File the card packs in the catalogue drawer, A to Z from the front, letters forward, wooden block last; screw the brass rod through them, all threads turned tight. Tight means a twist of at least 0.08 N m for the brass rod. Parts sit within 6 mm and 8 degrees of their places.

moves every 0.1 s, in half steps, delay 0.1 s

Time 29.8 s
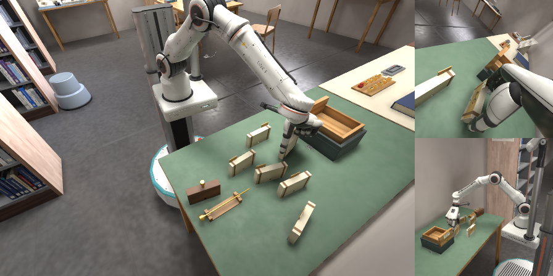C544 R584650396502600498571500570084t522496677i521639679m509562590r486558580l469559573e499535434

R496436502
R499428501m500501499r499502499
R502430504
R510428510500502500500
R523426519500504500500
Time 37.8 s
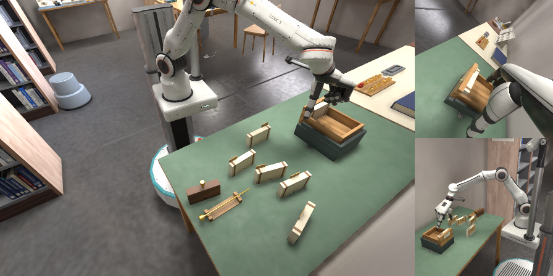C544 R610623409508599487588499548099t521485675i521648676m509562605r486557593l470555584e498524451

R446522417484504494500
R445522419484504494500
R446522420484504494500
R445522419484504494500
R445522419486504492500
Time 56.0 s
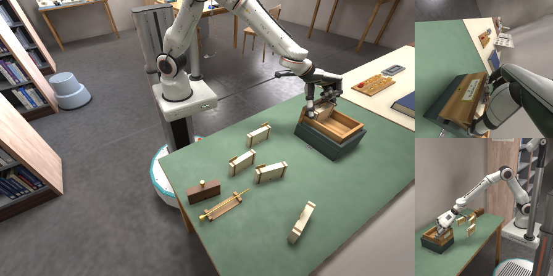C544 R624634426530585456586497551089t522489675i522638679m509562604r486556590l470556583e498520464

Rt499496500i500509498r500501502
Rt499497500r500501502
hold
hold
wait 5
R497482500
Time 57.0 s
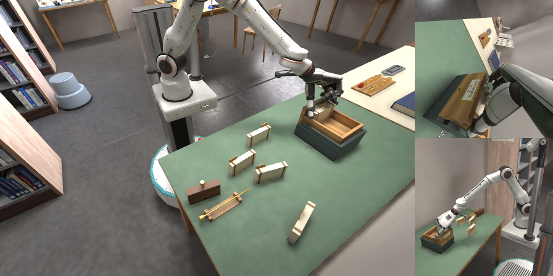C544 R624634426530585456586497551099t521484675i522648676m509562605r486557594l470556584e498520464

R497462500
R497442500
R497432500
R496428499
R487430493501500501500
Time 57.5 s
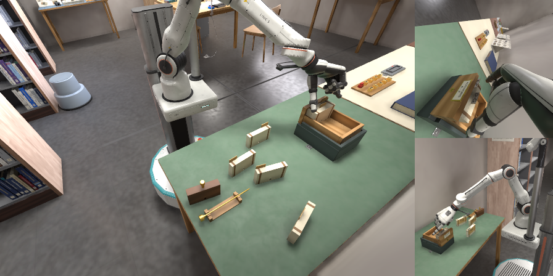C544 R624623426530585456586497552100t521484675i522648676m509562605r486557594l470556584e494517465

R464444480504500504500
R439462465509500505500
R422494455512498508500
R413516449513498509500
R413528449513498509500
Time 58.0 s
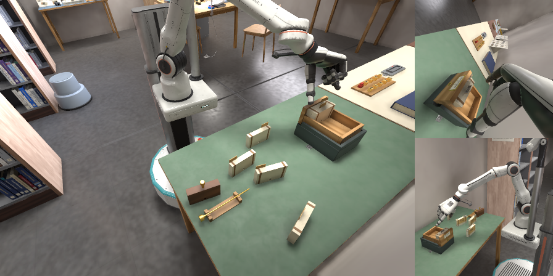C544 R610612418527589462585497552100t521484675i522648676m509562605r486557594l470556584e482513465

R410530447512500511500
R412530448512500511500
R410532447512498511500
R410530450513498512500
R409530448513500512500
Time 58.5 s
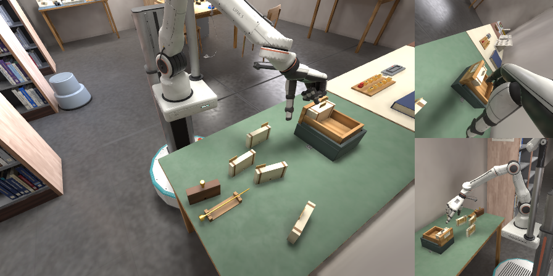C544 R589619406521593471585498553100t521484675i522648676m509562605r486557594l470556584e478512461

R413530449513500509500
R412532448512498511500
R412530448512498511500
R410530447512500511500
R410532447512500511500
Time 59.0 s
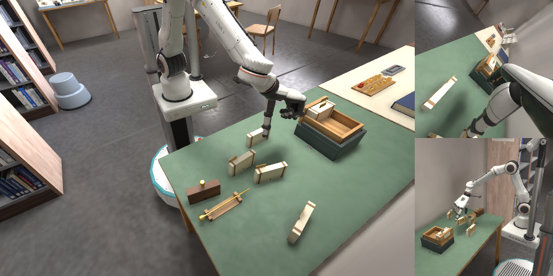C544 R565628393513598483584498554100t521484675i522648676m509562605r486557594l470556584e475514452

R412532448512498511500
R412530448512498511500
R415530451512498511500
R428526457510500510500
R442520465507500507500
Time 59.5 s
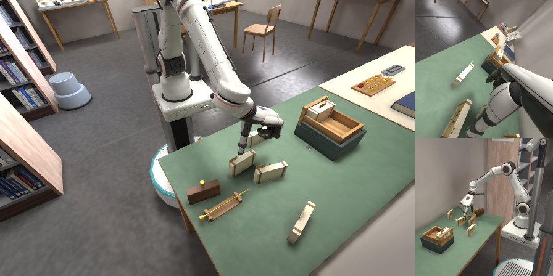C544 R541636379505600494583499555100t521484675i522648676m509562605r486557594l470556584e473519440

R461512477504498504500
R476508488
R490504496500500503500
hold
hold
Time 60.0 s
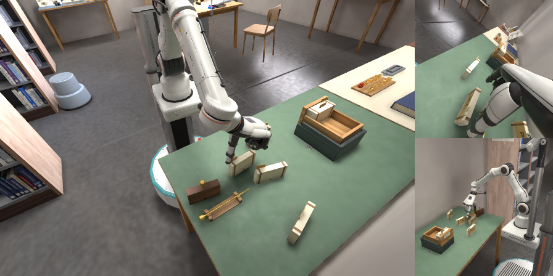C544 R531639374502600499583499556100t521484675i522648676m509562605r486557594l470556584e472522434

hold
hold
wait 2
R500500503
hold
hold
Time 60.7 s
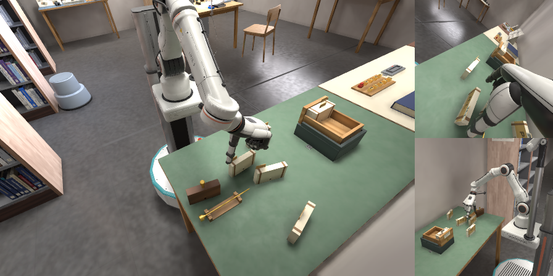C544 R531640374501600498583500556100t521484675i522648676m509562605r486557594l470556584e472522434

hold
R494510500
R490524499
R489536500
R489540503500498500500
R493540504
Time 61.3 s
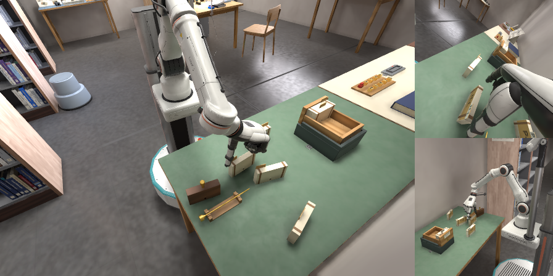C544 R530645374501600499583500556100t521484675i522648676m509562605r486557594l470556584e473524432

R497534503t500507502i500498501
R499524501t500509501i500496501
R499512501t500508501
R499504501t500504500i500494501
Rt500504500i500492501
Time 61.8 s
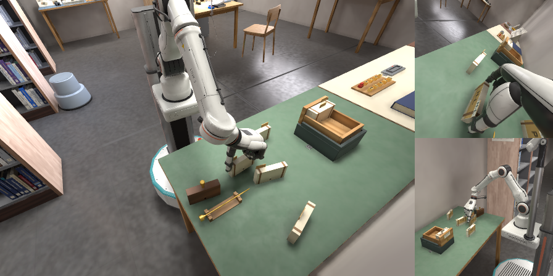C544 R529653374501600499583500556089t522493677i522644677m509562605r486557594l470556584e474527428

Rt500505500
Rt500502501i500497501
Rt500509502i500492502m500500497r500501497l500500498
Rt500515502i500485502m500499495r500500496l501500496
Rt500518502i500483503r500500496l501501496
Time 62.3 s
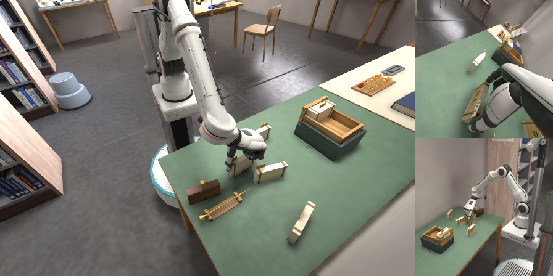C544 R529653374501600498583500556084t522495677i522639678m509562603r486557592l470556583e474527428

Rm500500495r500500496l501501496
Rm500500495r500500496l501501496
Ri500484502m500500496r500501496
R497496500m500500496r500501496l500501497
R499482501m500500496r499501496l500501497
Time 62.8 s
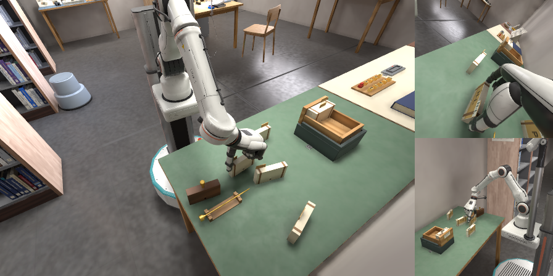C544 R529653374501600499583500556082t521496677i521637679m509561596r486557585l470557577e474527428

R499464501m500500496r499501496l500501497
R504444504m500501497l500501497
R514432508
R539436520m500502498r500502498
R565446530500502500500
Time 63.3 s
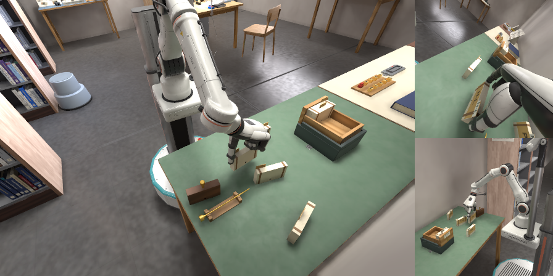C544 R532641375501600498583500556082t521496677i521637679m509562591r486558581l469559573e473523433

R581454537
R584458539
R584458539501502499500
R585456541
R586456539501502499500
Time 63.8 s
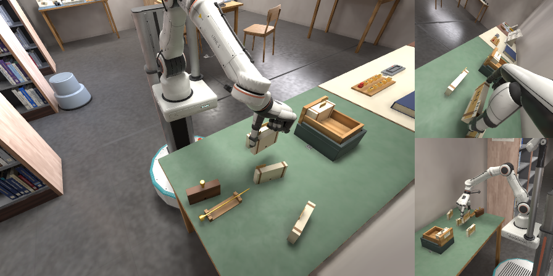C544 R554629385500600498584501555083t521496677i521637679m509564589r486560580l469559572e478520441

R585458538
R582458538
R584456539500502497500
R584458539
R582458538
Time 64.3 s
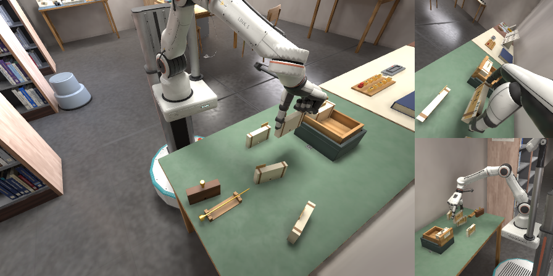C544 R578618395500600498584501554083t521496677i521637679m509564589r486560580l469559572e485520445

R582456538500502497500
R584456539
R584458539
R582458538501502499500
R584456539
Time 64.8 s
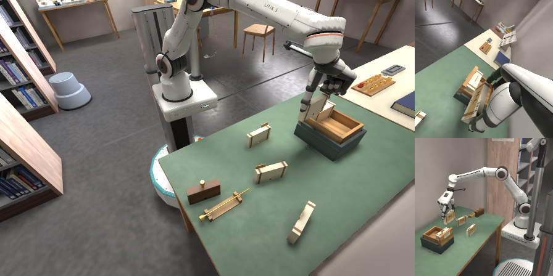C544 R602607406499600499585501553083t521496677i521637679m509564589r486560580l469559572e495524447

R584456539500502497500
R584458539
R582464538
R566494532500502497500
R545528522
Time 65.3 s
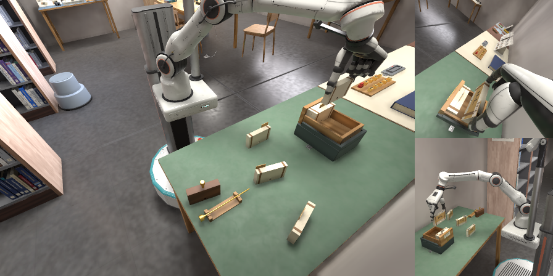C544 R625597416499600499585501552083t521496677i521637679m509564589r486560580l469559572e509535447

R523544510
R506546503
R497534500
R494520500
hold
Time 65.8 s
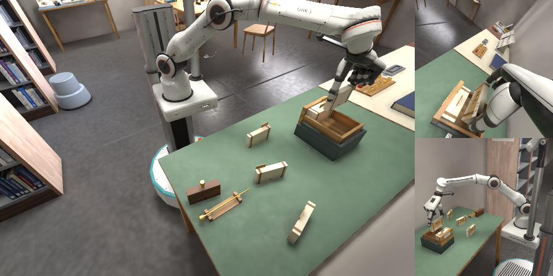C544 R630608418500600499586501551083t521496677i521637679m509564589r486560580l469559572e514539447

R497498500
hold
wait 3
R496496502
R494496500
hold
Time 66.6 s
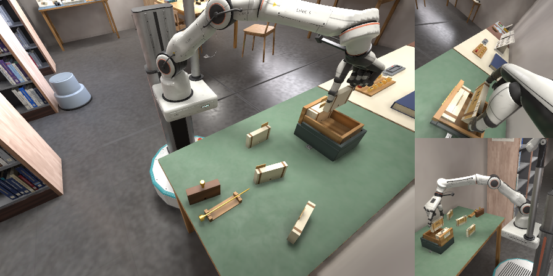C544 R630609418500600499586500551083t521496677i521637679m509564589r486560580l469559572e513539447

hold
hold
R493506502503500497500
R490516499505500494500
R486526495508498491500
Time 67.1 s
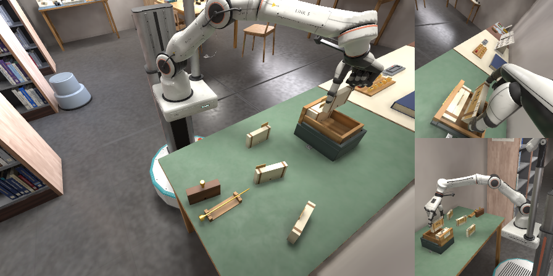C544 R629610418502600500586499551083t521496677i521637679m509564589r486560580l469559572e513538447

R484534494510498490500
R487534496507500493500
R490530499504500496500
R494526500t499517501i501485502r499502499l500501500
R494524500
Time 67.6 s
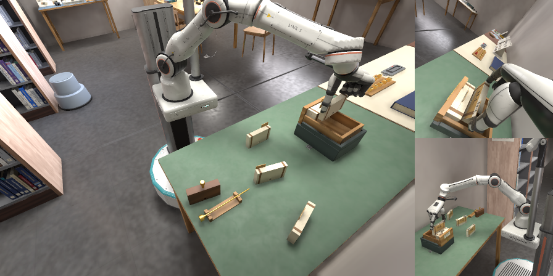C544 R627619417508600506585490552083t521496677i521637679m509564589r486560580l469559572e510537445

R493514499
R487508496
R491510497499500501500
R497516503497500503500
R502524510496500507500t501515502
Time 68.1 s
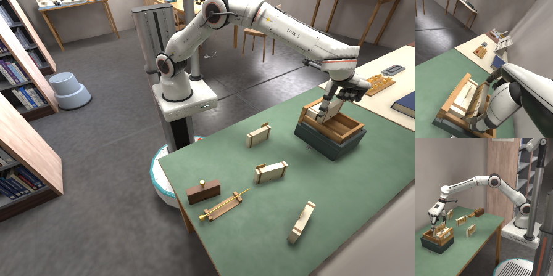C544 R626624416507600506585491552082t520498677i522638678m509564589r485561579l469560572e511538444

R502526513495500509500
R501526514492500509500
R501522514492500506500
R500518511494498503500
R497514506496500502500
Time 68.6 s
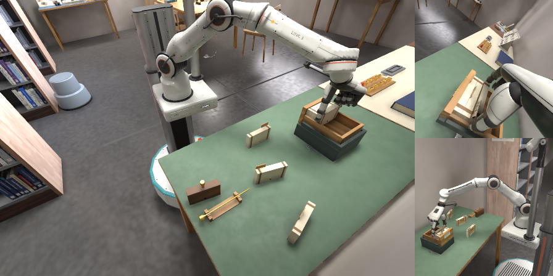C544 R627631419500600500585499552082t520497677i522638678m509564589r485561579l469560572e514540446

R497508503
R497502503
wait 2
R496500502t501508501i500492501
Rt500501500i501500500
Rt500499500i500501500
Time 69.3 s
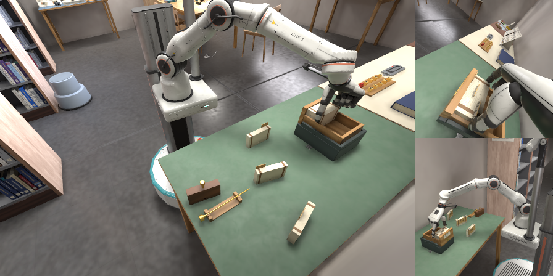C544 R627634419500600499586500552084t520496677i522639678m509564589r485561579l469560572e514540447

Rt500499500i500501500
Rt500498501i500501501
Rt500498501
Rt501492499i500507499m500499506r500498505l501497503
Rt501490497i500507497m500498510l500498504
Rt502491497i500507497m500498511r500497509l501497508
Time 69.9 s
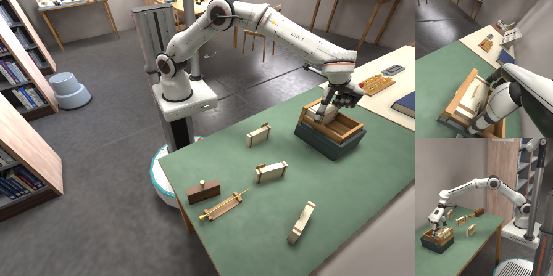C544 R627634420500600499586500552092t520490677i521644678m509563591r485561580l469559573e514540447

Rt501497499i501507498m500500508r500499506l501499505
Rt500501500i500508497m500500505r500500505l501500502
Ri500506498m500500503r500500503l501500502
R499496501i500501500m500500502r500500503
Ri500499500r500500503l500500502
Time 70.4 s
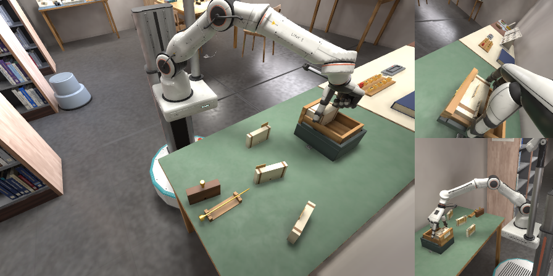C544 R627634420500600499586500552100t521484675i522649676m509561604r486558590l469557580e514540447

Rr500499502l500500502
Rl500500502
Rr500499501
Rl501499501
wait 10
R496480502
